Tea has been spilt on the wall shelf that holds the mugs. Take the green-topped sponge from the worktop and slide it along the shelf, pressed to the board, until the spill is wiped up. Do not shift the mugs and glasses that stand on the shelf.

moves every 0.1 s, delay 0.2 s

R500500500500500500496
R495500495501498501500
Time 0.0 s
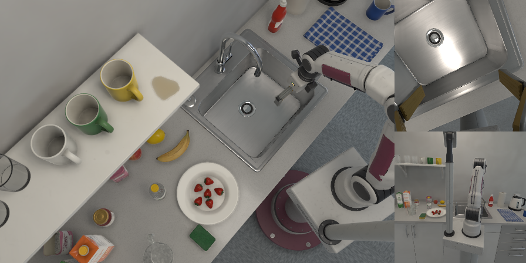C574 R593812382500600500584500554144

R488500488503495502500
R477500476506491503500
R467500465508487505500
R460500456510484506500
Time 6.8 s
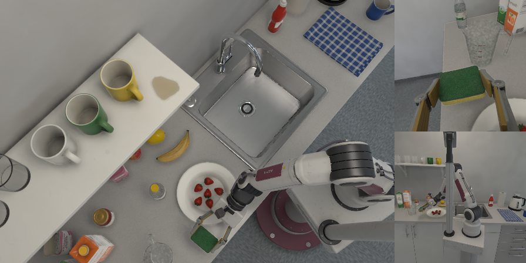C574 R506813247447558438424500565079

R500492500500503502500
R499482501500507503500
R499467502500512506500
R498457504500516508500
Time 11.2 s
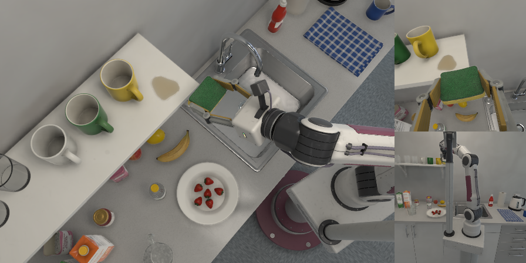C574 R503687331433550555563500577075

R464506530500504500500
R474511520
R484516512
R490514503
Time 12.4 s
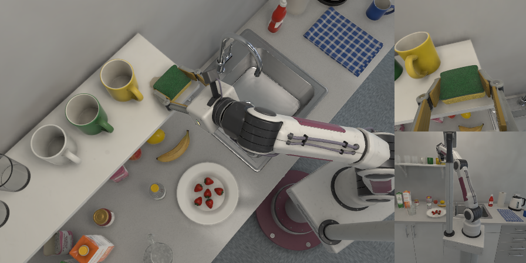C574 R483692337437551558567500574075

R490502509
R492502514
R493502516
R494502517
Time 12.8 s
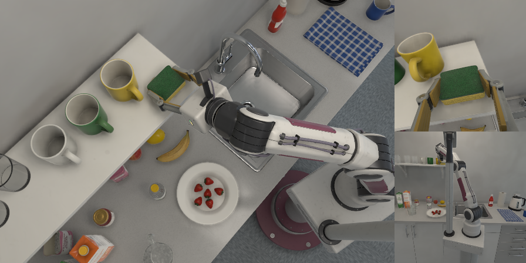C574 R480692339437551558567500574075

R495502517
R500502516
R504502516
R509501514
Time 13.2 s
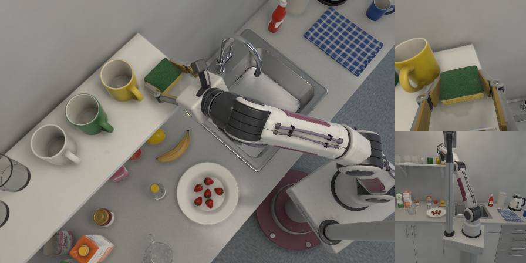C574 R478692344436551558567500574075

R509502513
R508501509
hold
hold
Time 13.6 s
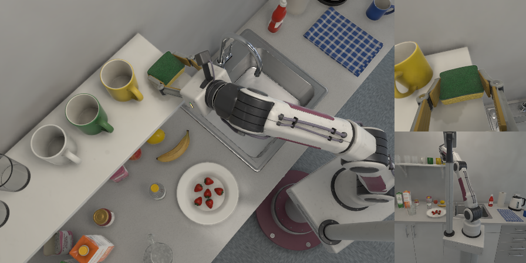C574 R481692348436551558567500574075

hold
hold
R503491498
R507482494
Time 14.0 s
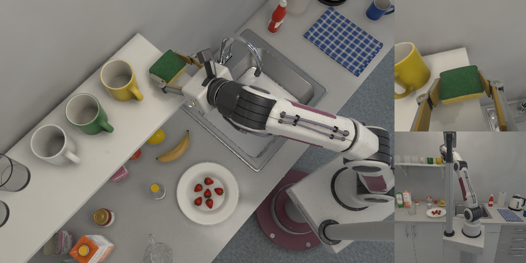C574 R481692349436551558567500574075

R518481484
R528486474
R539492465
R545496459
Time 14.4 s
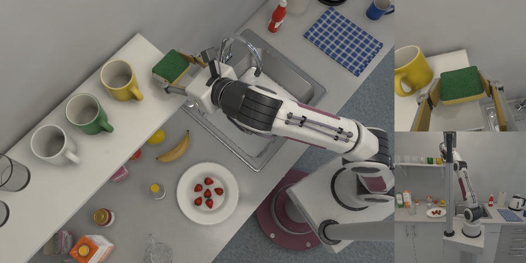C574 R486687344437551558567500574075

R549499456
R550500455
R544500461
R535500469
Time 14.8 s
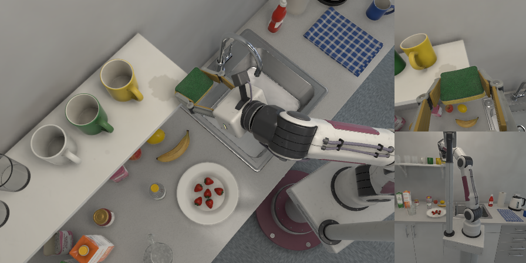C574 R502686330436551558567500574075

R523501480
hold
hold
hold
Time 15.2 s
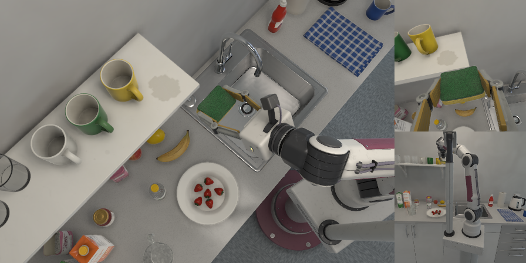C574 R512686321436551558567500574075

hold
R499507491
R498515481500499501500
R497526467500494504500
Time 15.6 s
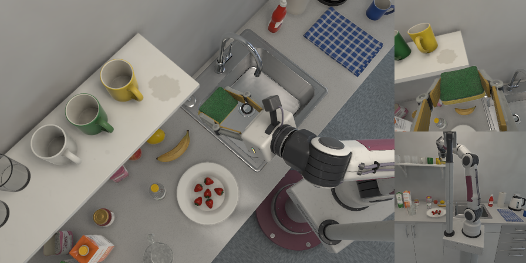C574 R512687321437551558567500574075

R496533458501489507500
R495537453501484509500
R495537453501481510500
R495534456501479510500
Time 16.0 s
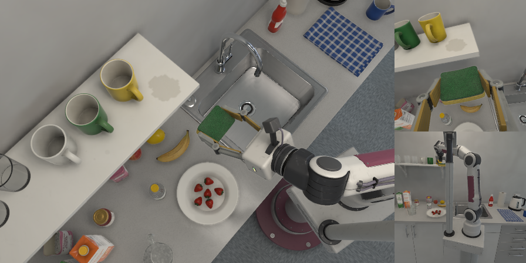C574 R510697308428546552560503580075

R496533458501478510500
R496533459501478509500
R497535459501478508500
R497536460501479505500
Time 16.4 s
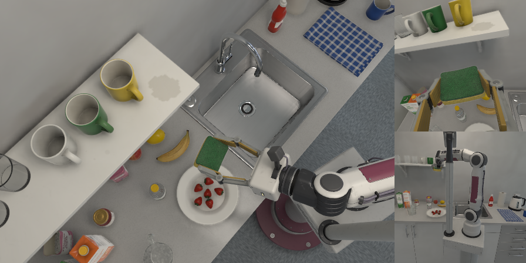C574 R509708294412535533538507592075

R497538461502479503500
R498538464502481501500
R498538466503484499500
R498537469503486498500
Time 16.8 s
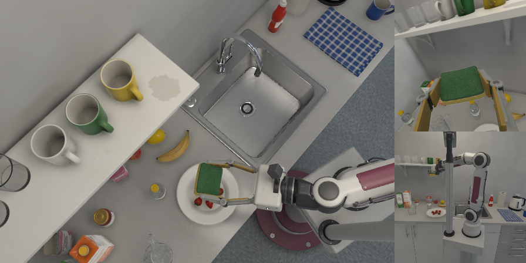C574 R508721280405530512514507599075

R497538470504487498500
R498540471505487497500
R498543471505488497500
R498543472505489496500
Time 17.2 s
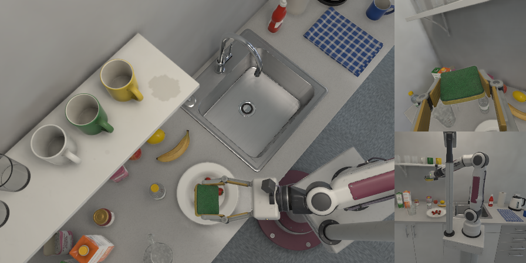C574 R507734270405532498499502600075

R498545474506489496500
R498544476506489497500
R499545478505489497500
R499544479504489497500
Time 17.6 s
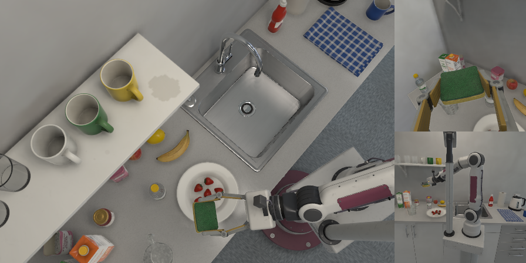C574 R506749261407536489486495599075

R499544481504489497500
R499545482504488497500
R500545484504488496500
R500546485503486496500
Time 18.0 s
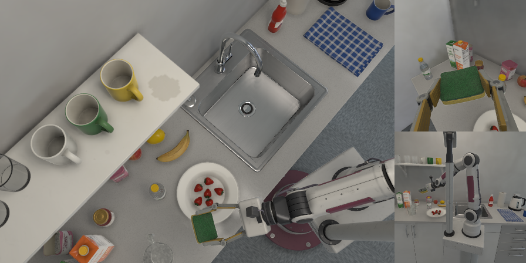C574 R506764254411540479473491596075

R500548487503485495500
R500551488502484495500
R500553489502483494500
R501556490501482493500
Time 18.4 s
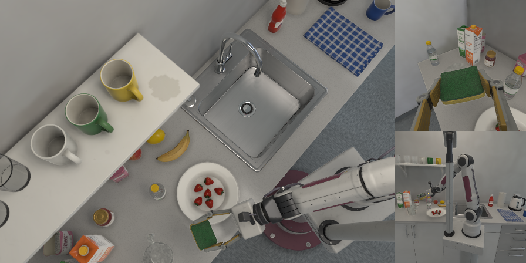C574 R505780250418545466457489590075

R501560492500480492500
R502564494500479491500
R502568496500479491500
R503568497500482492500
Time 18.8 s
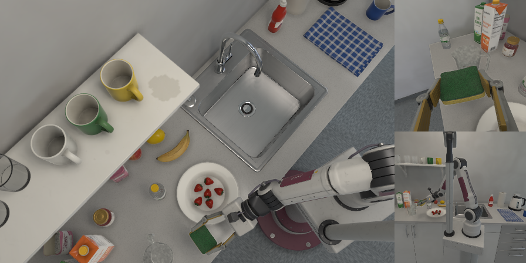C574 R505800247431552450438493578075

R502567499499487494500
R502561499499492496500
R501551500
R501539500500498499500
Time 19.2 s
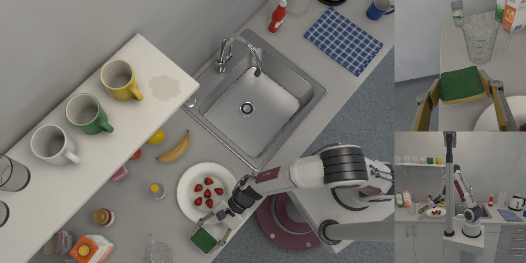C574 R506823246445557438425499566075

R500527500
R500517500
R500509500
hold
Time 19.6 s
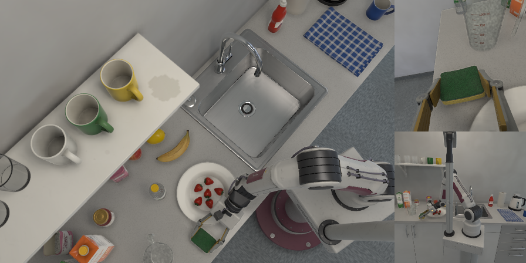C574 R506834246447557437424500565075

R500501500
hold
hold
R500500500500500500540
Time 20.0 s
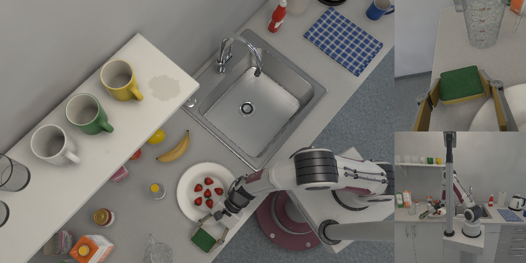C574 R506835246447557437424500565075

R500500500500500500540
R500500500500500500540
R500500500500500500540
hold
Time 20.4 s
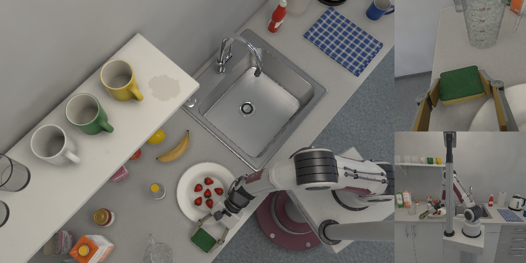C574 R506835246447557437424500565093

hold
R500498501
R502492502
R504483505
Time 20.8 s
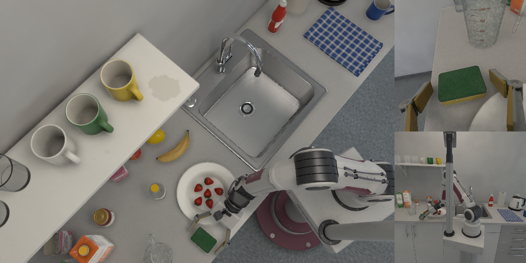C574 R506835246447557437424500565116

R507471508
R508463510
R510458511
R509460511
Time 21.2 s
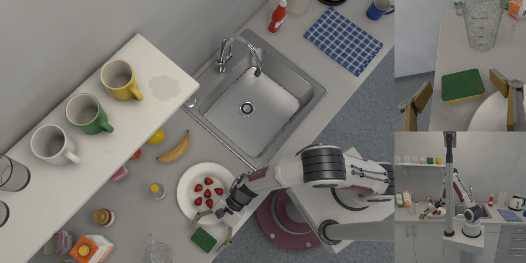C574 R508827248447557437424500565116

R507468509
R505478506
hold
hold
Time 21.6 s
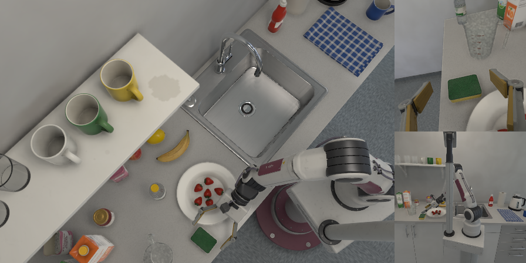C574 R511815251447557437424500565116

R500499500
hold
hold
hold
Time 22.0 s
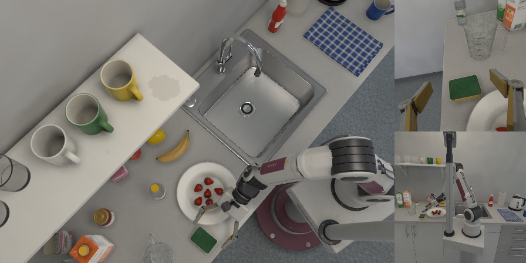C574 R511814252447557437424500565116

hold
hold
hold
hold
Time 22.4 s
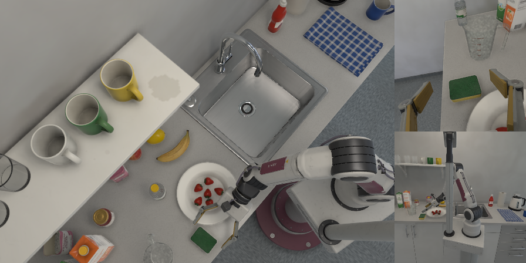C574 R511814252447557437424500565116

hold
hold
hold
hold
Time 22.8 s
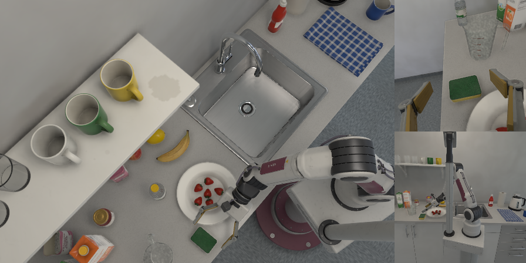C574 R511814252447557437424500565116

hold
hold
hold
hold
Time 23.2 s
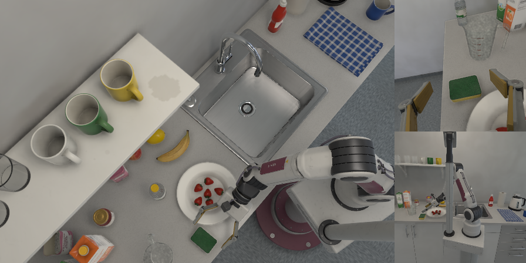C574 R511814252447557437424500565116

done
